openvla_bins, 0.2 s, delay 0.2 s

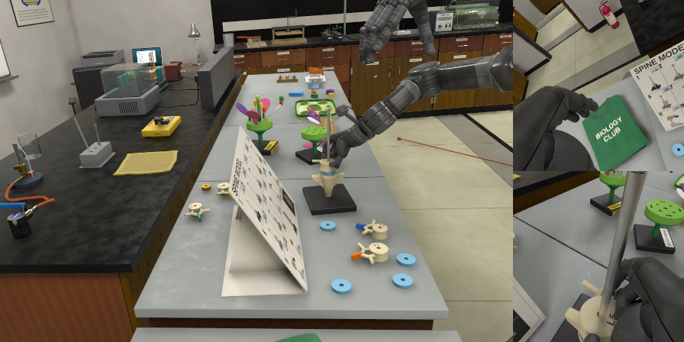R 214 -21 1267, -43 86 27, -20 -38 90, 29, tips 16 17 108, 16 77 108, 6 45 63, -10 42 56, -22 42 51. L 240 -202 705, 6 91 41, 98 -13 14, 96, tips 15 12 123, 21 -106 124, 4 -106 125, -13 -107 122, -28 -104 102. Base. Camera 638, -7 -91 -40

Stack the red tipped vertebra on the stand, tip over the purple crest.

141 116 125 128 128 128 93 127 126 131 127 131 132 128 127 131 128 128 130 128 127 131 128 128 128 128 128 128 255 128 128 128 128 128 128 128 128 128 128 128 128 128 128 128 128 128 128
